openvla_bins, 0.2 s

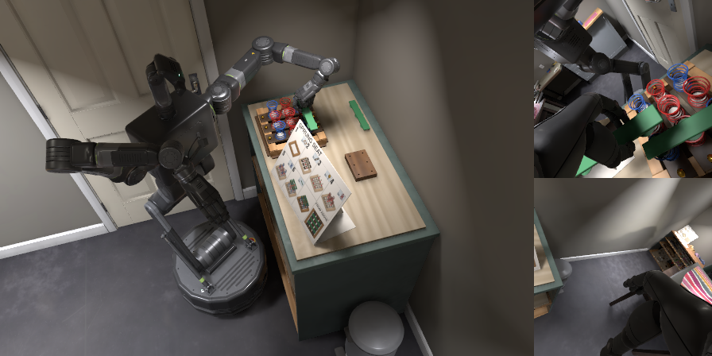R -168 92 1396, 8 61 79, 75 49 -45, 96, tips 15 -12 123, 21 106 124, 4 106 125, -13 107 122, -28 104 102. L 164 -313 1971, 8 63 77, 97 -24 9, 27, tips 15 -26 124, 24 -68 125, 6 -68 125, -10 -42 56, -22 -42 51. Base. Camera 1607, -8 -61 -79

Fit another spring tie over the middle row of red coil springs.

129 128 128 128 128 128 255 128 128 128 128 128 128 128 128 128 128 128 128 128 128 128 106 97 137 128 128 128 33 128 128 128 128 128 128 128 128 128 128 128 128 128 128 128 128 128 128
